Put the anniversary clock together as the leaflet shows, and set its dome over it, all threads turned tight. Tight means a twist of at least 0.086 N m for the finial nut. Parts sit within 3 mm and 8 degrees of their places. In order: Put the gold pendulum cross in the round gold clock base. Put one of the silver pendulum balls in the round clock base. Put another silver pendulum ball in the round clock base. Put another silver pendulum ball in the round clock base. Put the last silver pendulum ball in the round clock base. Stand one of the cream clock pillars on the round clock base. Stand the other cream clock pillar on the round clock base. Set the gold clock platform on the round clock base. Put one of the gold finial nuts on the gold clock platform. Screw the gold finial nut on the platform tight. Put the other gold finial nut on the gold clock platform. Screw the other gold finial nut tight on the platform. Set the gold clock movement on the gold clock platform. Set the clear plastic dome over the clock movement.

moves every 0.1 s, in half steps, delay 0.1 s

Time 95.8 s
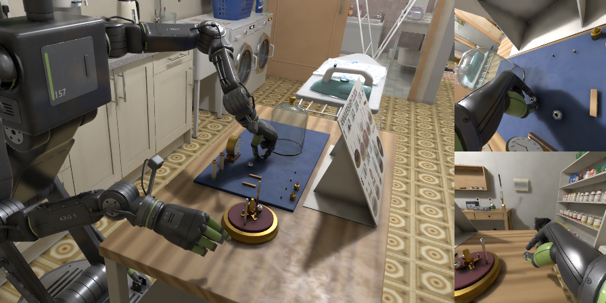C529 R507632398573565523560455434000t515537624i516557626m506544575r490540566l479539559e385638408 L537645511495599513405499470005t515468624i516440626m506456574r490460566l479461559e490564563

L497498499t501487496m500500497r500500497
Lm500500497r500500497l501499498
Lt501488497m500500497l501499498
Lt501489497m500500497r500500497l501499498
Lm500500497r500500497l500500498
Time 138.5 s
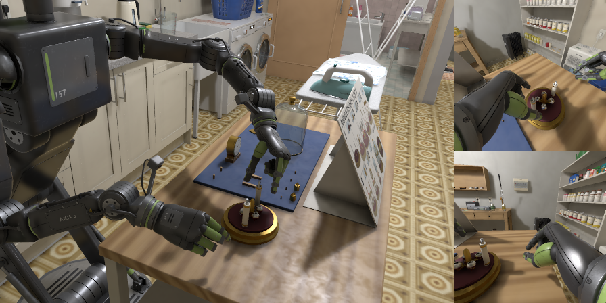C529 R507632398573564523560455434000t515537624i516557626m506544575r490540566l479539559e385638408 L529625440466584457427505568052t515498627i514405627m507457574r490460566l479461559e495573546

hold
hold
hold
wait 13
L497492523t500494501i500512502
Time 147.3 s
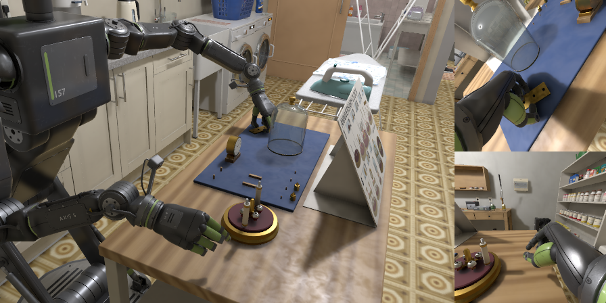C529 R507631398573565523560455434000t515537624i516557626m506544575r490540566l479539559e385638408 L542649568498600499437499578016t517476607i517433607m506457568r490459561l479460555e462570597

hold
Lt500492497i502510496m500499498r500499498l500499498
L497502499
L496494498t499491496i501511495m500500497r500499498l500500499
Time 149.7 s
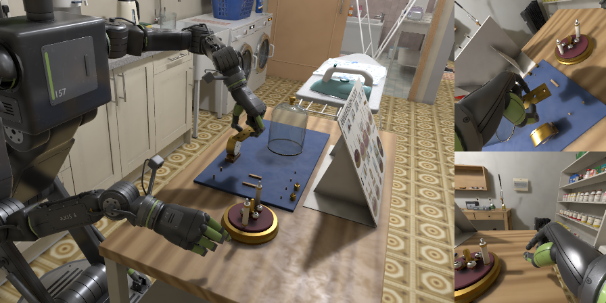C529 R507632398573565522560455434000t515537624i516557626m506544575r490540566l479539559e385638408 L522618489497600500419498558017t517476607i517433608m506455563r489457556l478458551e481570579

L504484397500488500500
L506484396502488499500
L503486396500490500500
L503490396499490498500
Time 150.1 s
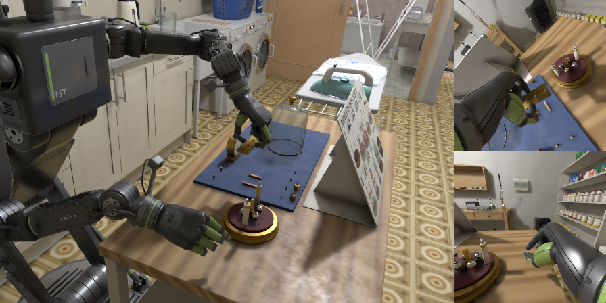C529 R507632398573565522560455434000t515537624i516557626m506544575r490540566l479539559e385638408 L523615466497600501414497551017t517476607i517433608m506455563r489457556l478458551e492570557

L503494396499490498500
L503498396500490500500e510494387
L500504398500492500500
L495516405499494498500
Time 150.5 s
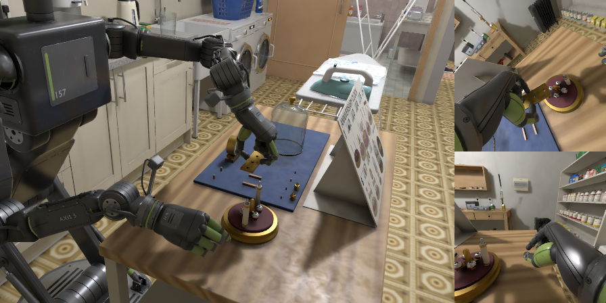C529 R507632398573565522560455434000t515537624i516557626m506544575r490540566l479539559e385638408 L524615443496600501410496544017t517476607i517433608m506455563r489457556l478458551e496569533

L495530429499494498500
L496536463
L498530489
L498514501
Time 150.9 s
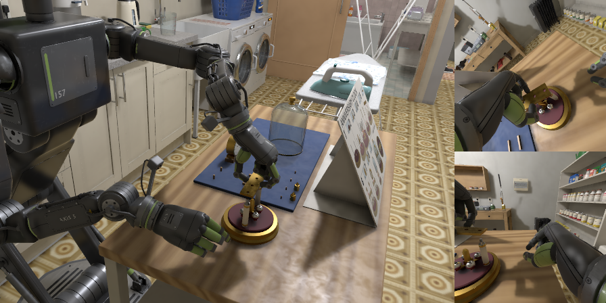C529 R506632397573564523560455434000t515537624i516557626m506544575r490540566l479539559e385638408 L524621429497600501409497541017t517476607i517433608m506455563r489457556l478458551e494572517

hold
hold
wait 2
L499498503
L499498505
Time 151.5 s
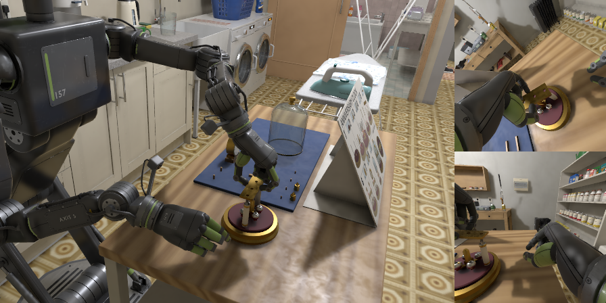C529 R506632398573564523560455434000t515537624i516557626m506544575r490540566l479539559e385638408 L524623429497600500409497541017t517476607i517433608m506455563r489457556l478458551e494574516

L499498505t499490495i502511496
hold
hold
hold
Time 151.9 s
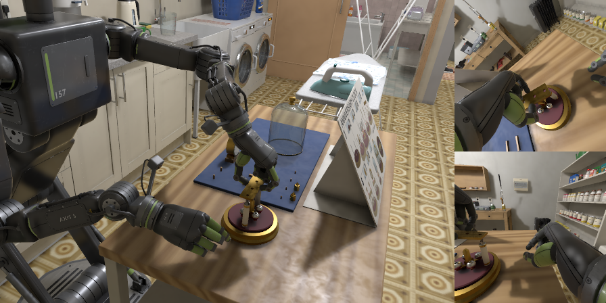C529 R507632398573564523560455434000t515537624i516557626m506544575r490540566l479539559e385638408 L524623430497600500409497541016t516475607i517433609m506455563r489457556l478458551e494574517

L499496503500498500500
L499498503497498499500
L498498501496500500500
L498498501496500500500
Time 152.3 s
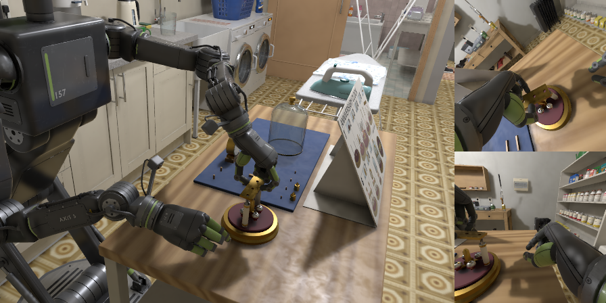C529 R507632398573564523560455434000t515537624i516557626m506544575r490540566l479539559e385638408 L524623430497600500409497541016t515475607i517433609m506455563r489457556l478458551e494574517

L499498503496500500500
Lt501491495i502512494
L498498504497500502500
L497498502496498500500
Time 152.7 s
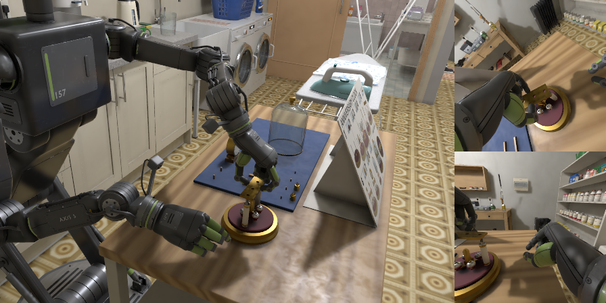C529 R507632398573564523560455434000t515537624i516557626m506544575r490540566l479539559e385638408 L524623430497600497409498541016t515475607i517433609m506455563r489457556l478458551e494575518

L498498501496498500500
L498498501496500500500
L498498501496500500500
L498500501496500500500
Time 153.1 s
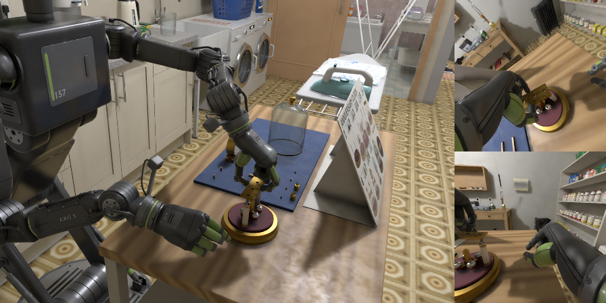C529 R507632398573564523560455434000t515537624i516557626m506544575r490540566l479539559e385638408 L524623430496600494408499540016t516475607i517433609m506455563r489457556l478458551e495575520

L499502503
L499506503
L498508501
L498510501
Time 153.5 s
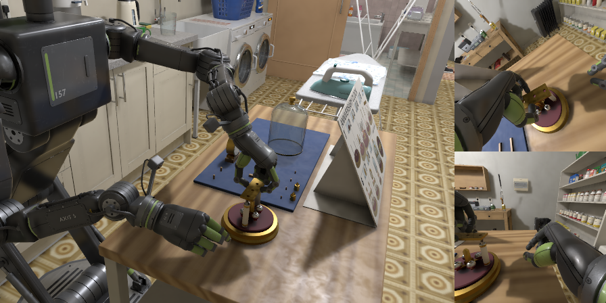C529 R507632398573564523560455434000t515537624i516557626m506544575r490540566l479539559e385638408 L524625430496600492408499540016t516475607i517433609m506455563r489457556l478458551e495577521

L498510501e499500498
L498512501
L499512503
L499516503
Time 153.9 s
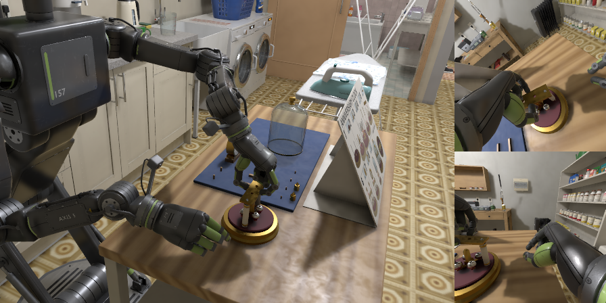C529 R506631398573564523560455434000t515537624i516557626m506544575r490540566l479539559e385638408 L524626429496600491408500540016t516475606i517433609m506455563r489457556l478458551e494577520

L500492500
hold
hold
hold
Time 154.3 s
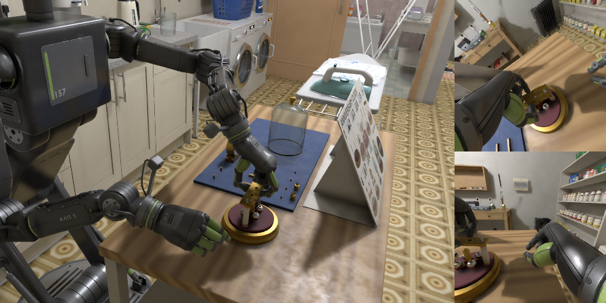C529 R507632398573564523560455434000t515537624i516557626m506544575r490540566l479539559e385638408 L524627429496600492408499540016t516475607i517433608m506455563r489457556l478458551e494577520

hold
hold
L499484503
L499472503
L498476501
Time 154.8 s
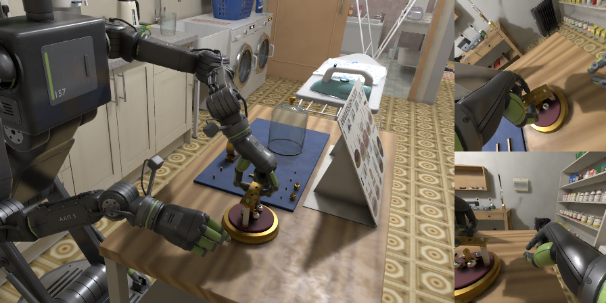C529 R507632398573564523560455434000t515537624i516557626m506544575r490540566l479539559e385638408 L524626429496600492408499540016t516475607i517433608m506455563r489457556l478458551e494577520

hold
hold
hold
L498498504494500501500
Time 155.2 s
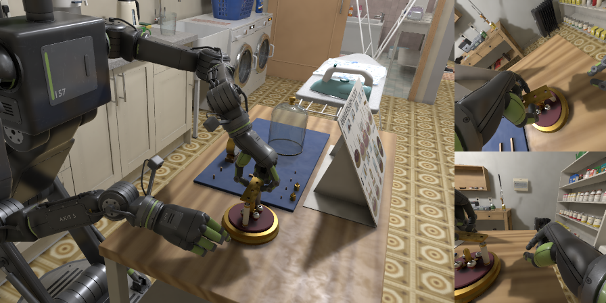C529 R507632398573564523560455434000t515537624i516557626m506544575r490540566l479539559e385638408 L524624429496600492408499540016t517475607i517433608m506455563r489457556l478458551e495576520

L499498505489500502500
L499498505488502503500
L499498505488502503500
L500498504486500504500
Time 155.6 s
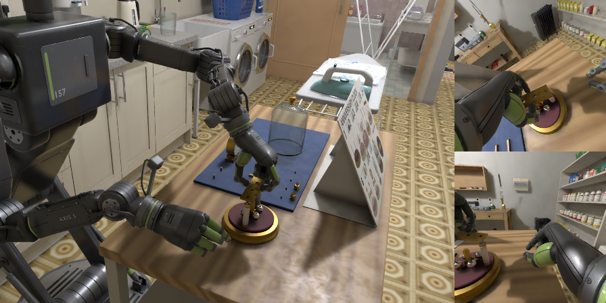C529 R507632398573564523560455434000t515537624i516557626m506544575r490540566l479539559e385638408 L524624430494599485409501541016t517475607i517433608m506455563r489457556l478458551e495577524

L499496503486500504500
L498498504489502504500
L498500504490502503500
L498498501492500502500
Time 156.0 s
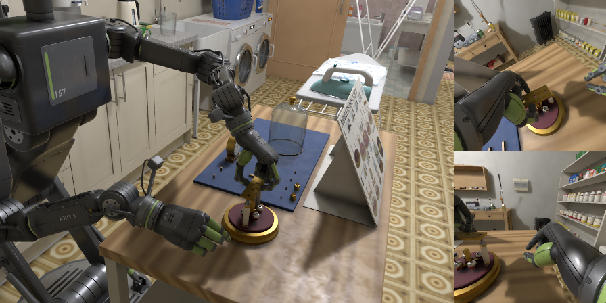C529 R507632398573564523560455434000t515537624i516557626m506544575r490540566l479539559e385638408 L524624430491597475409502541016t517475607i517433608m506455563r489457556l478458551e495580528

L498498501
hold
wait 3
L498498501
L498502501
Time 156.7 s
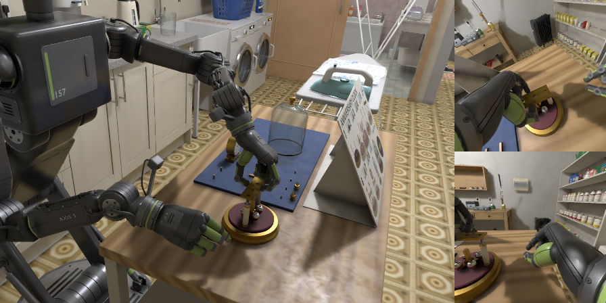C529 R507632398573564523560455434000t515537624i516557626m506544575r490540566l479539559e385638408 L524624430490596473409502541016t517475607i517433608m506455563r489457556l478458551e494581529

L498508501
L498508501502500499500
L498510501
L498514501
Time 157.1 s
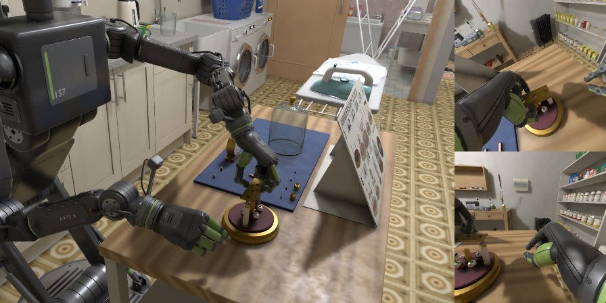C529 R506631398573564523560455434000t515537624i516557626m506544575r490540566l479539559e385638408 L524625430491596473409503541016t517475606i517433608m506455563r489457556l478458551e494581529

L498498501500500500500
hold
hold
hold
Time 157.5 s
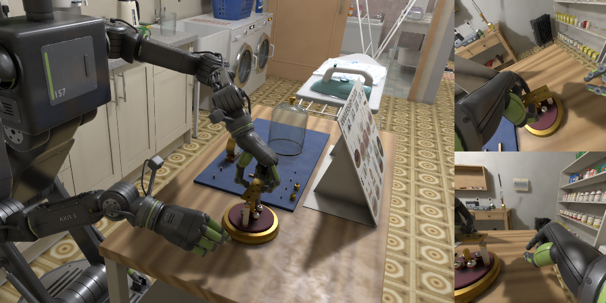C529 R507632398573565523560455434000t515537624i516557626m506544575r490540566l479539559e385638408 L524625430491596473409503541016t517475606i517432608m506455563r489457556l478458551e494581529

hold
hold
L499490503
L499484503
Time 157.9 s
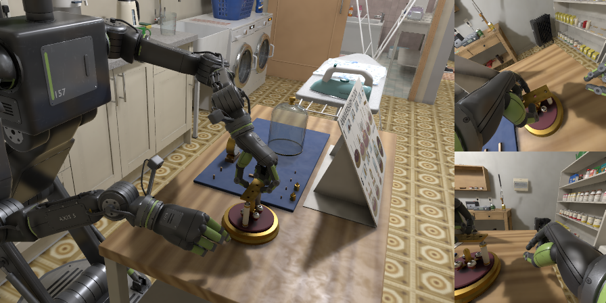C529 R506631398573564523560455434000t515537624i516557626m506544575r490540566l479539559e385638409 L524625430491596473409502541016t517475606i517432608m506455563r489457556l478458551e494581529

L498486501
hold
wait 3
L497498499
L497500499
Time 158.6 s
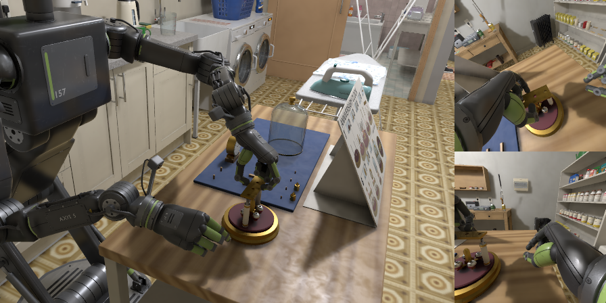C529 R507632398573564523560455434000t515537624i516557626m506544575r490540566l479539559e385638409 L524623430491596473409503541016t516475606i517432608m506455563r489457556l478458551e494581529

L497504499497498499500
L497506499
L498506501
L498508501499500498500t500491497i502513494
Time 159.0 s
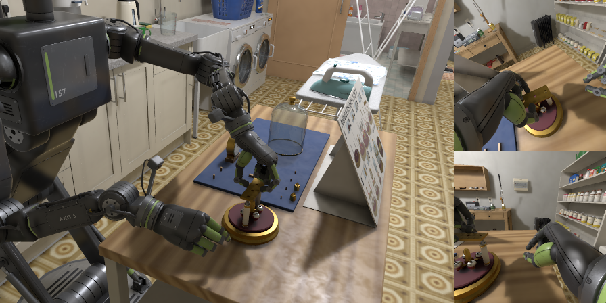C529 R507632398573564523560455434000t515537624i516557626m506544575r490540566l479539559e385638408 L524624429491596472408503540016t516475606i517432608m506455563r489457556l478458551e494582529

L498508501
L498512501
L498508501
L498508501
